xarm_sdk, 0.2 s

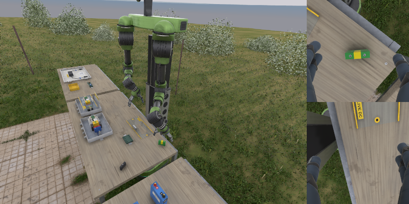R 117 -46 1017, 4 8 -100, 98 -19 3, 126, tips 0 -75 146, 12 74 147, -12 74 147. L 191 407 968, -26 -17 -95, -39 92 -6, 124, tips 0 71 146, 12 -70 147, -12 -70 147. Base. Camera 814 943 1800, -58 -62 -54, -75 66 4
right.set_servo_cartesian([117.3, -45.9, 1017.3, 178.5, -5.0, 79.2])
right.set_gripper_position(850)
right.move_thumb(0.0, -74.9, 145.6)
right.move_index(11.5, 73.7, 146.7)
right.move_middle(-11.5, 73.7, 146.7)
left.set_servo_cartesian([190.8, 407.2, 968.1, -176.4, -17.8, -157.9])
left.set_gripper_position(838)
left.move_thumb(0.0, 71.4, 145.8)
left.move_index(11.5, -70.0, 146.9)
left.move_middle(-11.5, -70.2, 146.8)
base.move(0.0, 0.0, 0.0)

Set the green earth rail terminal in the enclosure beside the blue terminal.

right.set_servo_cartesian([117.3, -46.0, 1017.3, 178.5, -5.0, 79.2])
right.move_thumb(0.0, -74.8, 145.6)
right.move_index(11.5, 73.6, 146.8)
right.move_middle(-11.5, 73.6, 146.8)
left.set_servo_cartesian([191.2, 407.7, 952.9, -176.6, -17.7, -157.9])
left.set_gripper_position(769)
left.move_thumb(0.0, 63.9, 145.8)
left.move_index(11.5, -62.5, 146.9)
left.move_middle(-11.5, -62.2, 146.8)
